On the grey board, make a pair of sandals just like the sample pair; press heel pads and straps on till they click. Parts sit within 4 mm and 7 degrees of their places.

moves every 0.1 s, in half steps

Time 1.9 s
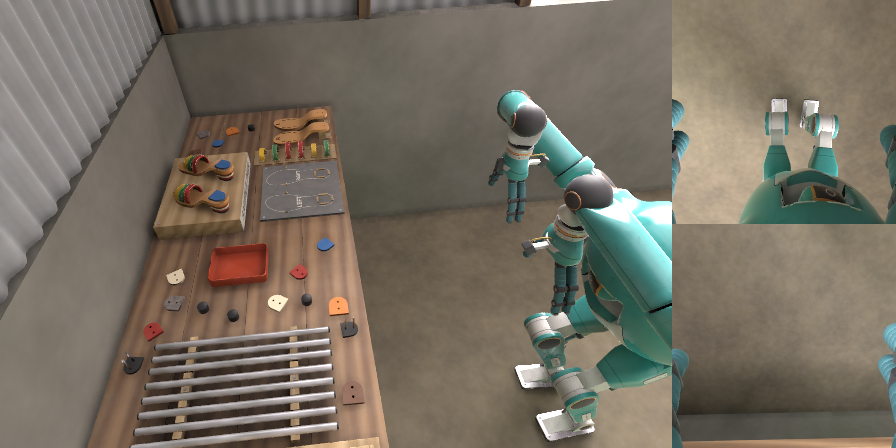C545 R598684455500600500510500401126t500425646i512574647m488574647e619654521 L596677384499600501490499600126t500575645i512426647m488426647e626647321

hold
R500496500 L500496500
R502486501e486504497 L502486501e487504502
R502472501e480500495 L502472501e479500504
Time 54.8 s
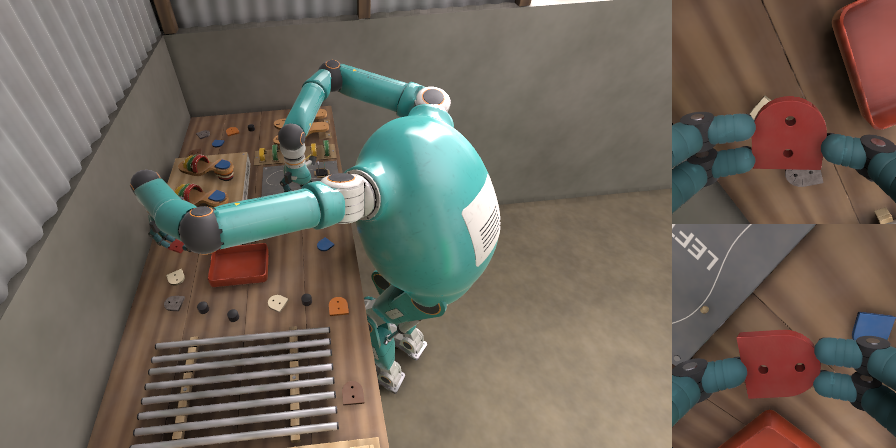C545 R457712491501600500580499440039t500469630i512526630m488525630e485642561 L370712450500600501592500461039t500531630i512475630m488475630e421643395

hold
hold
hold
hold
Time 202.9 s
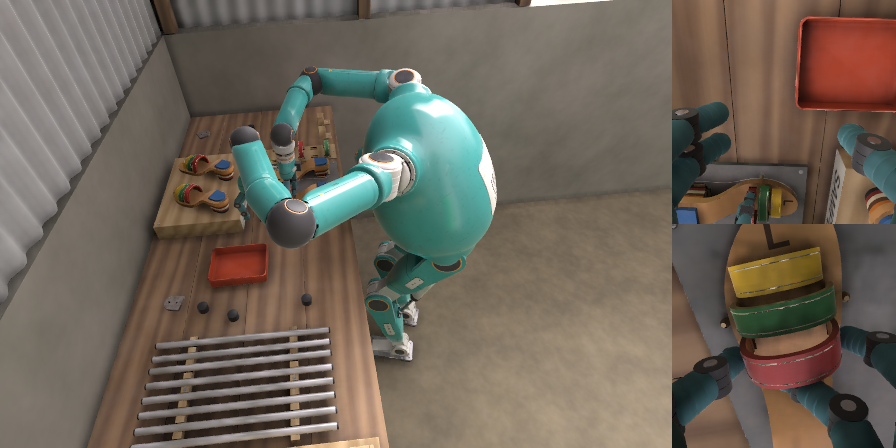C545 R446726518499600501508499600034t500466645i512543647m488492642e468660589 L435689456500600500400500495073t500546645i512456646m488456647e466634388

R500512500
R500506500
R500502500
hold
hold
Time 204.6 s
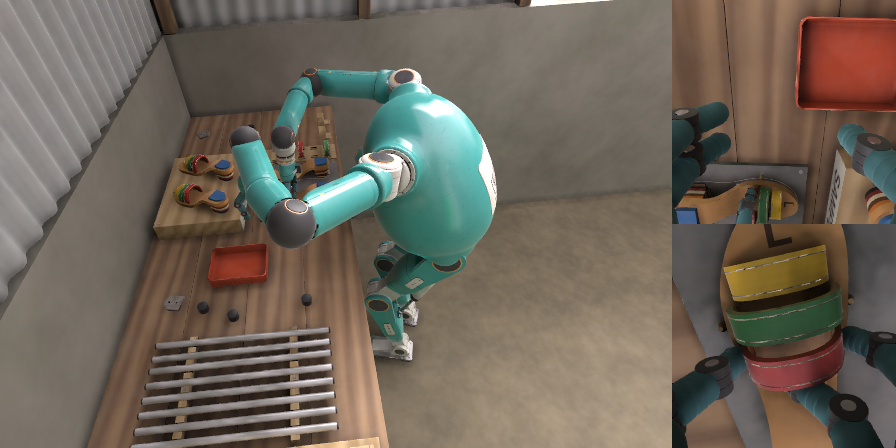C545 R446728517499600501508499600034t500467645i512544646m488492642e468661589 L435689456500600500400500495073t500546645i512456646m488456647e466634388

hold
R500496500
hold
R499496502
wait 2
R498502499t500516496i500481498m500498498
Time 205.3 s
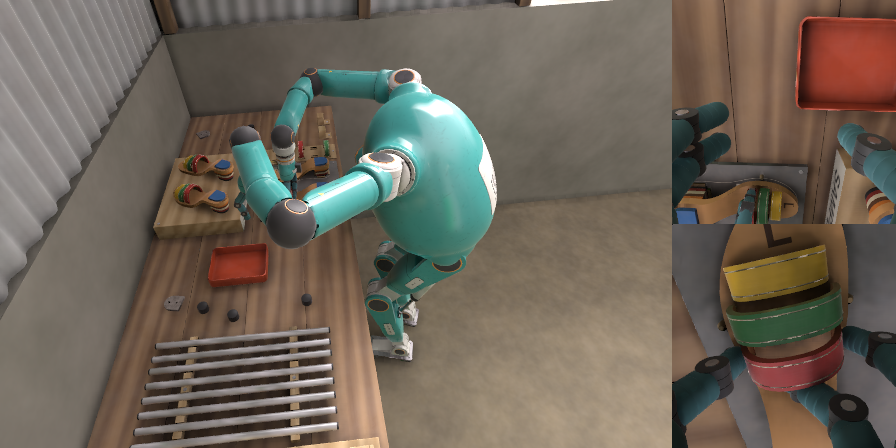C545 R446728518499600501508499600034t500467645i512544646m488492643e468661589 L435689456500600500400500495073t500546645i512456646m488456647e466634388

R499506497t500526491i500472495m500491493
R499506497t500532487i500467493m500487491
Rt500532487i500465493m500490494
Rm500493497
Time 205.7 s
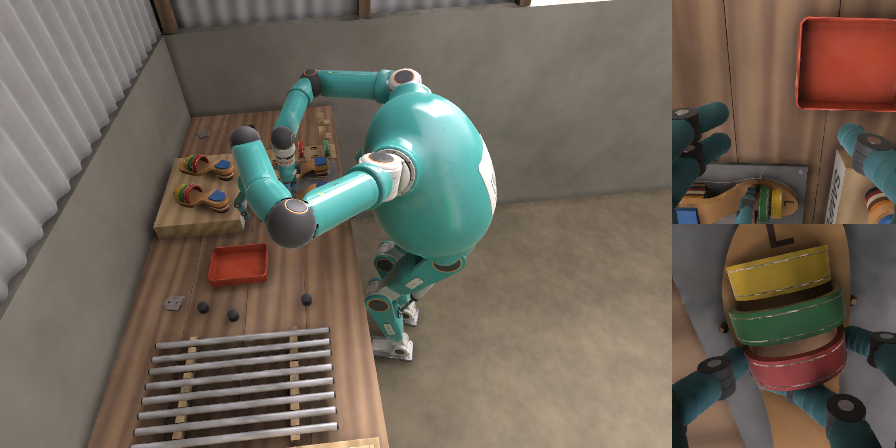C545 R446729517499600501508499600030t500470644i512545646m488488640e468661589 L435689456500600500400500495073t500546645i512456646m488456647e466634388

R500500500i500464493
Rt500510497i500491500m500509507
Rt500470499i500516499m500514508
Ri500520498m500519509
Rt500470498i500522497m500518508
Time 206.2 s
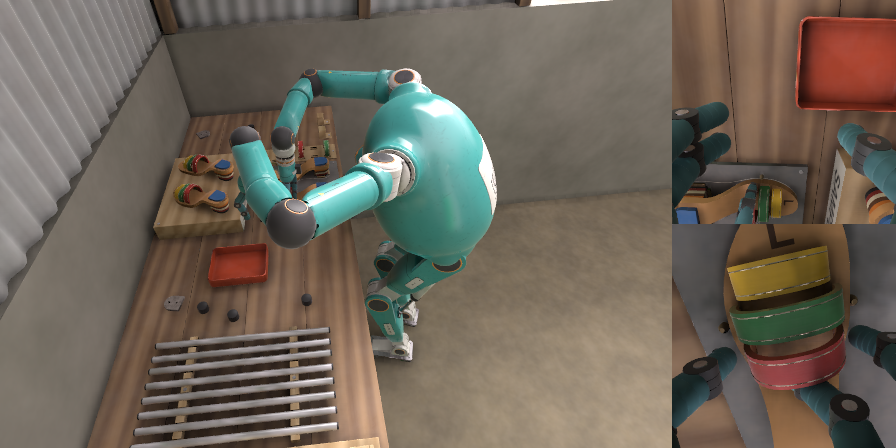C545 R446729517499600501508499600059t500451645i512555647m488500647e468661589 L435689456500600500400500495073t500546645i512456646m488456647e466634388

Rt500487499i500504500m500505503
Rt500500501i500493501m500498497
Rt500505502i500490502m500498497
Ri500493501m500501498
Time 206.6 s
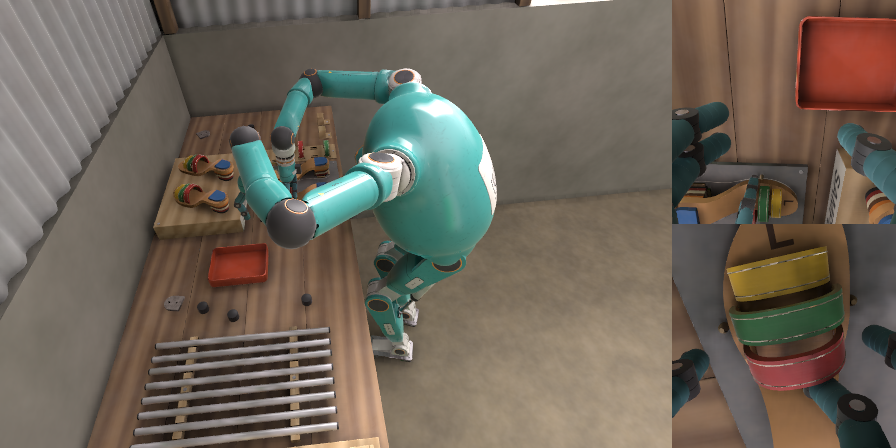C545 R446729517499600501508499600072t500442644i512558646m488504648e468661589 L435689456500600500400500495073t500546645i512456646m488456647e466634388

Rt500503501m500500497
hold
Rm500499497
hold
hold
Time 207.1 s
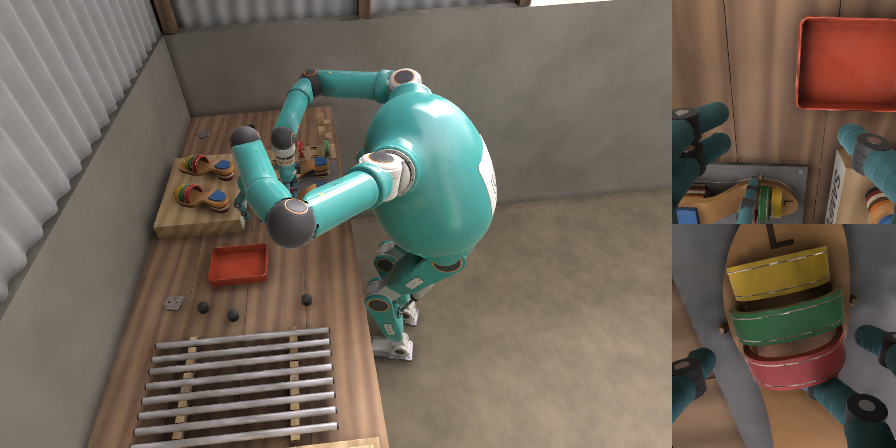C545 R446729517499600501508499600068t500444645i512555647m488504645e468661589 L435689456500600500400500495073t500546645i512456646m488456647e466634388

R500468500
R497436505
R485428535
R470438568m500499499
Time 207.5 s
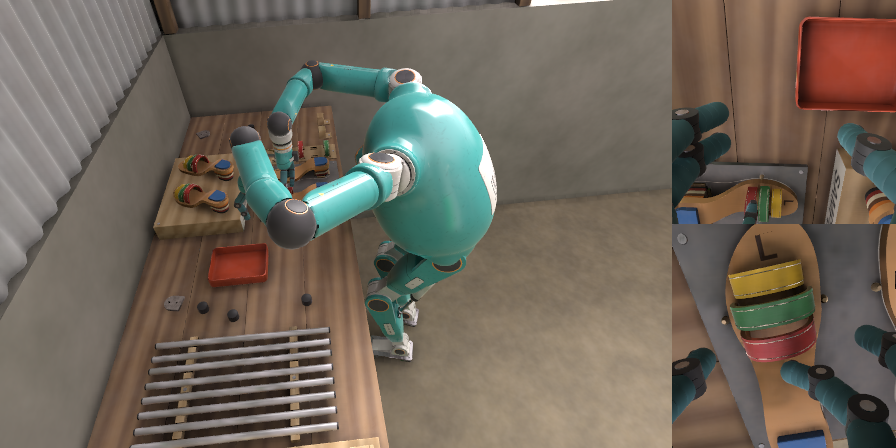C545 R443716522499600501508499600068t500445645i512555647m488505645e469655591 L435689456500600500400500495073t500546645i512456646m488456647e466634388

R458462594
R452488609
R448500615501498498500
R448500615500498500500
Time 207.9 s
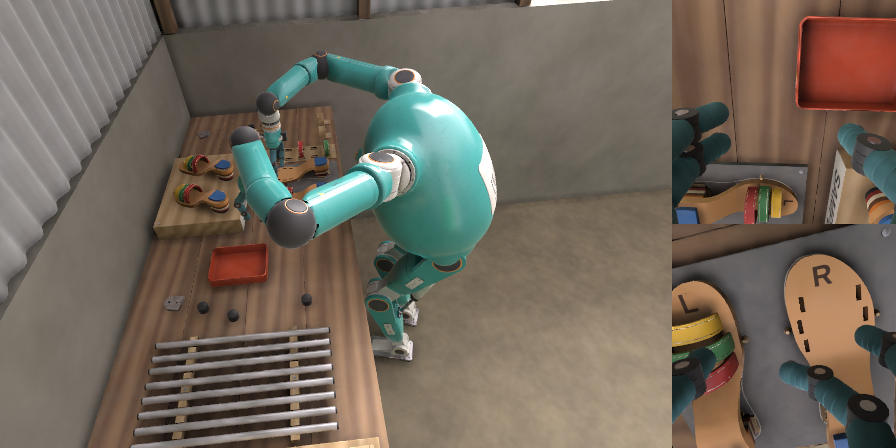C545 R433713546500600501507499600067t500445645i512555647m488504644e476653605 L435689456500600500400500495073t500546645i512456646m488456647e466634388

R448500615
R449500614500500500500
R449500614
R449502614500498500500
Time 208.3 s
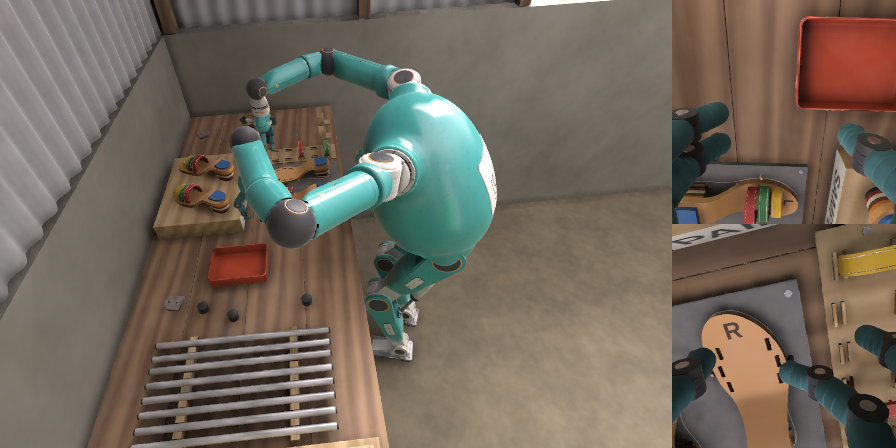C545 R421713571500600500507500600067t500445645i512555647m488504644e482654614 L435689456500600500400500495073t500546645i512456646m488456647e466634388

R451508610
R456514602
R466524575
R479528545
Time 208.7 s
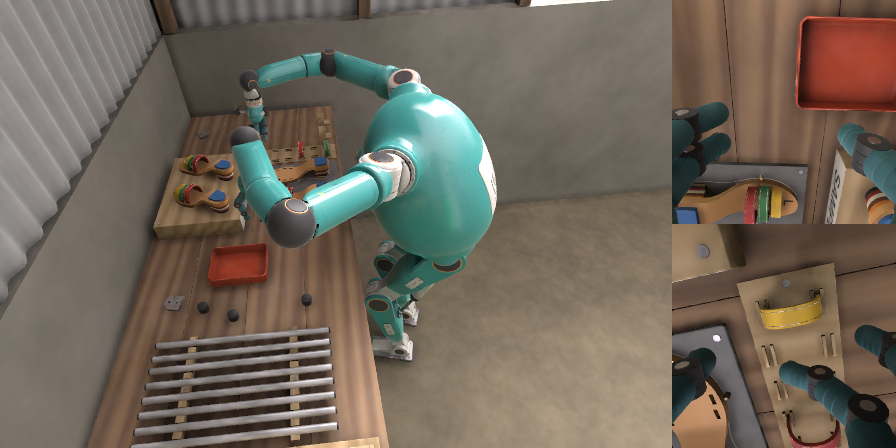C545 R413717590501600500507500600067t500445645i512555647m488504644e484656616 L435689456500600500400500495073t500546645i512456646m488456647e466634388

R491520520
hold
R500500500
hold
R498502499t500510500i500496500m500502503
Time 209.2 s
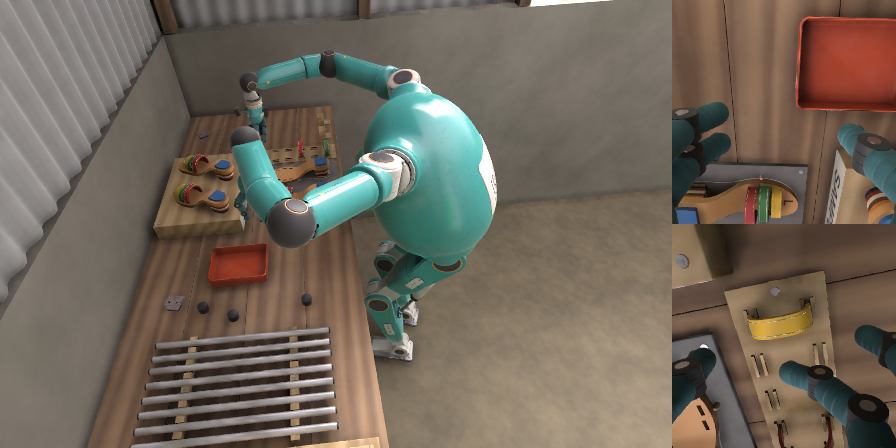C545 R412719592500600500507500600067t500445645i512555647m488504644e483657616 L435689456500600500400500495073t500546645i512456646m488456647e466634388

R500520496500502500500m500501503
R501538494t500509500i500496500m500500502e497512498
R499550493500502500500t500506500i500495500e496516495
R498550495t500505500i500495500
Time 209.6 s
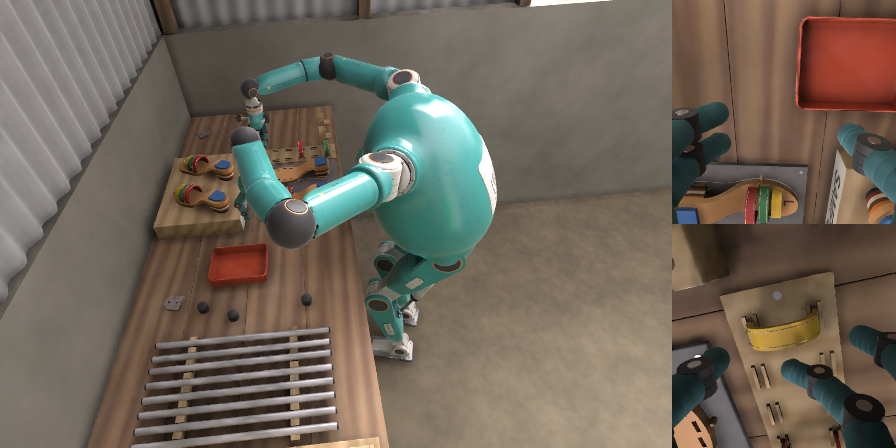C545 R412726591500600500508500600055t500455645i512550647m488505647e483660615 L435689456500600500400500495073t500546645i512456646m488456647e466634388

R500540500500502500500t500505500i500495500
R500526500t500505500i500495500
R500510500t500505500i500495500
Rt500505500i500495500
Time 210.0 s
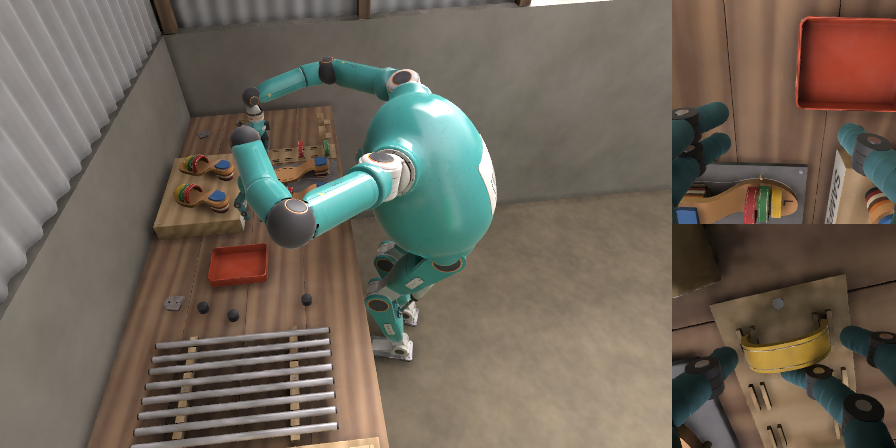C545 R412732591500600500509500600046t500461645i512544647m488504646e482663615 L435689456500600500400500495073t500546645i512456646m488456647e466634388

Rt500505500i500495500
Rt500505500i500495500
Rt500505500i500495500
Rt500505500i500495500
